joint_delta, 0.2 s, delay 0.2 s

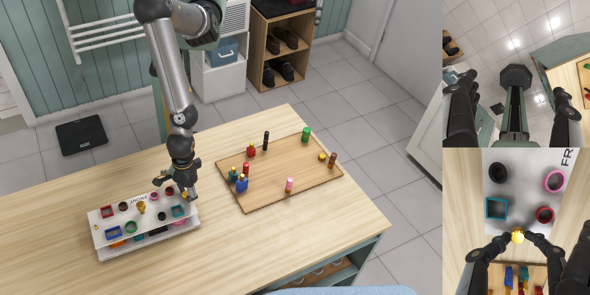R joints 21 136 -87 104 -27 30 -52, 82 -714 90, 0 0 -100, -64 76 0, 21, tips 0 -17 146, 23 105 127, 0 21 149, -23 103 128. L joints 143 10 -118 97 -67 50 -96, 485 29 315, 0 0 -100, 0 -100 0, 126, tips 0 76 145, 23 -74 147, 0 -74 147, -23 -74 147. Torso joints 725. Base. Camera 256 -1425 1122, -6 66 -75, 100 10 0

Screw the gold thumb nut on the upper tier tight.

R604490505488376479946485t500508498i500500500m500494499r500500500 L499501500501501499501500 B500500500
